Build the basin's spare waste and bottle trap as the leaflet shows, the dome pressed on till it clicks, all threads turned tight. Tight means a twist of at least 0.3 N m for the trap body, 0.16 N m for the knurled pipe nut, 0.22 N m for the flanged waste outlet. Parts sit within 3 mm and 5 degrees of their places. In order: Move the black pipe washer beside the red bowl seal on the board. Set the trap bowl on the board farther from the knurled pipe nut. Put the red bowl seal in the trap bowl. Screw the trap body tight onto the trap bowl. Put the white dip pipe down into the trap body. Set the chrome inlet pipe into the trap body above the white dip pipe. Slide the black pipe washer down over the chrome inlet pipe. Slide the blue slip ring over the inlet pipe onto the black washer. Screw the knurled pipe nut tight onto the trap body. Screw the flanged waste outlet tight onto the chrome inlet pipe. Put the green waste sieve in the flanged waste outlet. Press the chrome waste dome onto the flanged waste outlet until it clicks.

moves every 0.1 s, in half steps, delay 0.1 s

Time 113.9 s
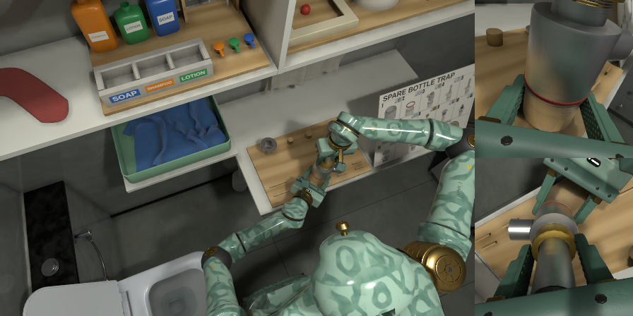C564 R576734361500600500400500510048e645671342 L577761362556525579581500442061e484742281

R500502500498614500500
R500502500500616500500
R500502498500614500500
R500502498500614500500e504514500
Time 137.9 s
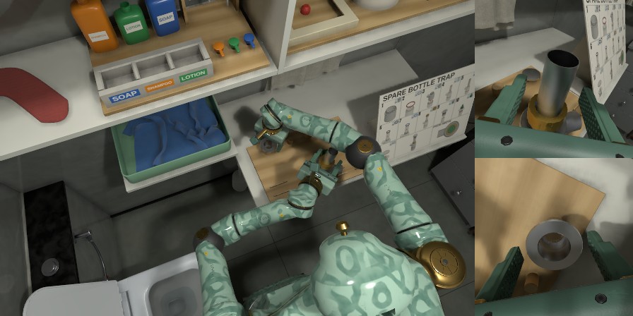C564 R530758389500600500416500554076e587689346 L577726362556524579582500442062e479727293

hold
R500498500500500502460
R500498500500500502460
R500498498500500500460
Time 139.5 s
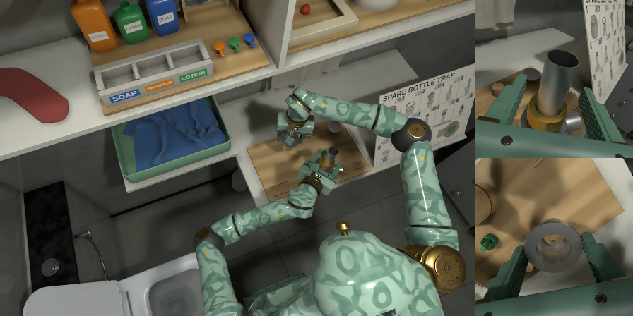C564 R548727378500600500400500505063e615666348 L577726362556524579581500442062e479727293

R549424471498460500500
R549424471498460498500
R547424470498460498500
R549428471498460500500
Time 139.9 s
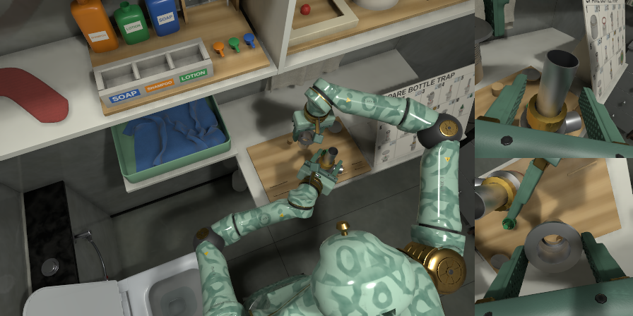C564 R558711372500600500403500475063e626657344 L577726362556524579581500442062e479727293

R561438472498462500500 L502498502
R571454475500462500500 L504500504500500500460
R570480483500466500500 L504500504500500500460
R561502488498464498500 L502498500500500500460
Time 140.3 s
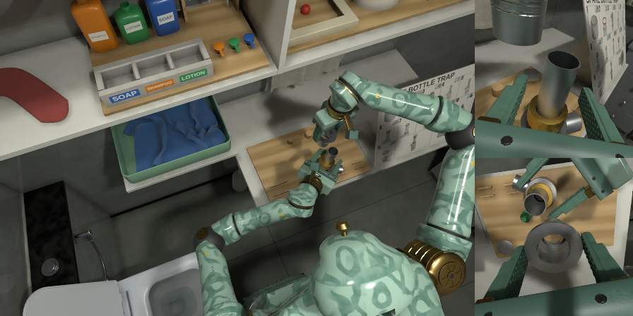C564 R571700367499600500414499449063e639652338 L577727362556524579581500442034e480726293

R537508496498442498500 L500498500500500500490
R514502497500418500500 L500498500502500500490
R502498498500406500500 L500498498502500500490
R500496498500404498500
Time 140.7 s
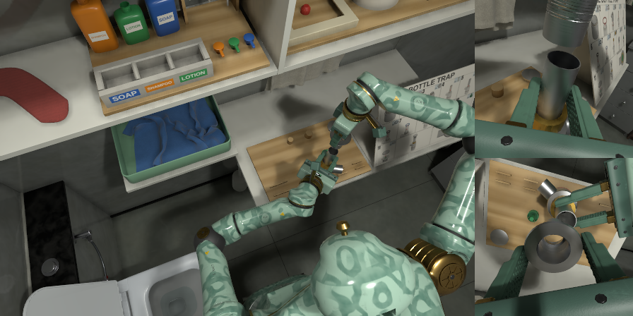C564 R578702366500600500447500415063e643653336 L577727362556524579581500442031e480727293

R500496500500406498500 L500498500500500500500
R500498500500406500500
R500498498500404500500
R500498498500404500500
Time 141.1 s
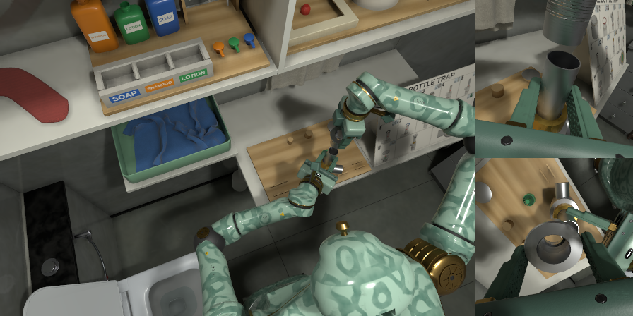C564 R578701366500600500515500401063e643651336 L577726362556524579581500442031e480726294

R500498498498404500500
R500498500498404500500
R500498500500404500500
R500498498500410500500e499488494
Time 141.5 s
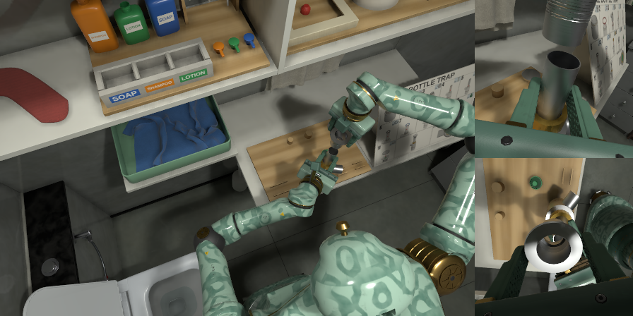C564 R578701366500600499576500435063e643651335 L577726362556524579581500442031e480726294

R500498498500444500500
R500498498500480500500
hold
hold
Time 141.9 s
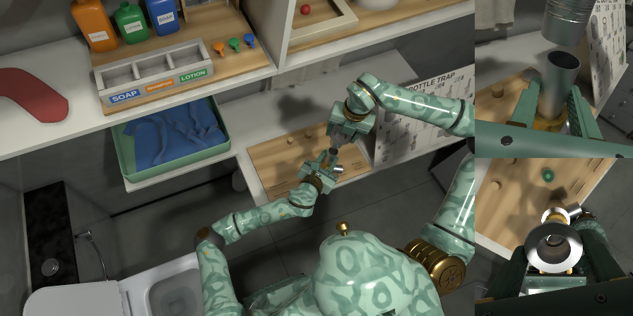C564 R578702366500600500593500464063e643649334 L577726362556524579581500442031e480726294

R495498485500500500500
R491502473
R489506473498498500500
R492510479
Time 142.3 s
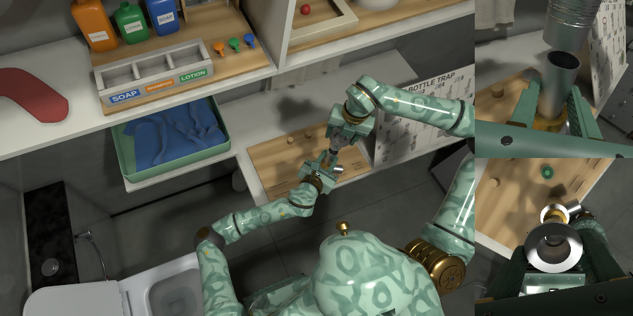C564 R577702363500600500593500464063e643649335 L577726362556524579581500442031e480726294

R495510489
R498510496
R500510498
R502510498
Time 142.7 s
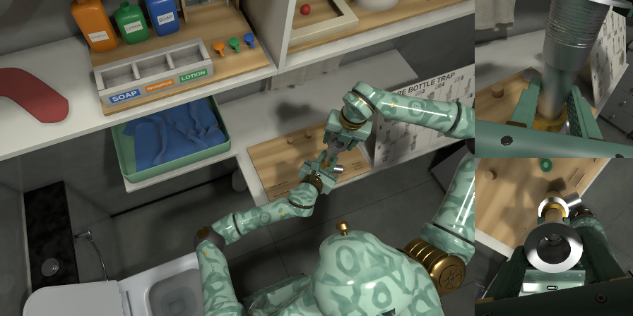C564 R576705361500600499594499465063e643651335 L577726362556524579581500442031e480726294

R502508500
R500506500
hold
hold
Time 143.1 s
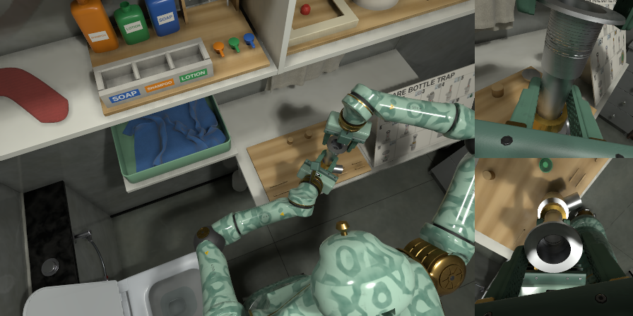C564 R576706361500600499594499465063e643651335 L577727362556524579581500442031e480726294

R500502498500546500500
R500502498500592500500
R500502498500610498500
R500502498500612498500
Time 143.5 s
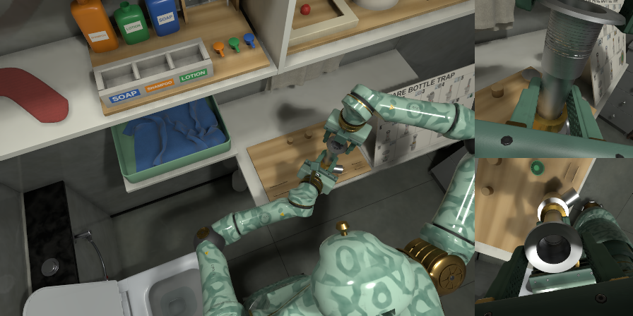C564 R576706361500600499571499429063e643652336 L577727362556524579581500442031e480726294

R500502498500614498500
R500502498498614500500
R500502498498612500500
R500502498498612498500e500504502
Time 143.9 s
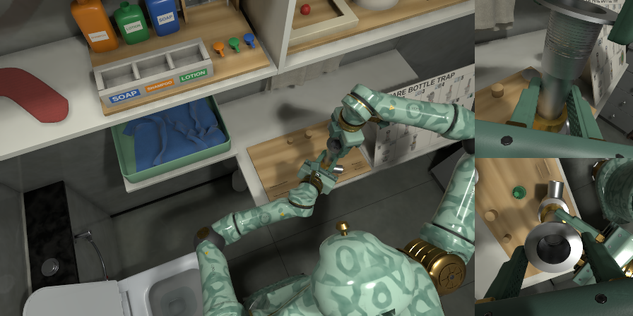C564 R576706361500600499496499400063e644654337 L577727362556524579581500442031e480726294

R500502496498612498500
R500502496498612498500
R500502496500612498500
R500502496500612500500
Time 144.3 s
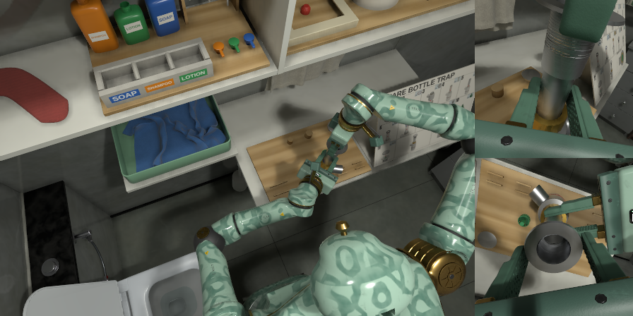C564 R576706361500600498424499435063e644655337 L577727362556524579581500442031e480727294

R500502498498612500500
R500502498498612500500e500504502
R498502498498614498500
R498502496498614498500
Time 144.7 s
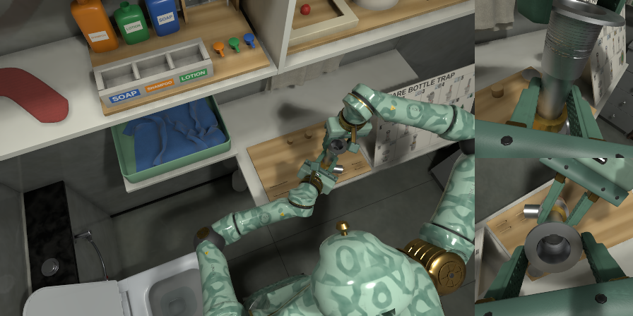C564 R576706361499600498401499511063e644657338 L577727362556524579581500442031e479727293

R500502496498612498500
R500502496500612498500
R500502496498612498500
R500502496498612498500
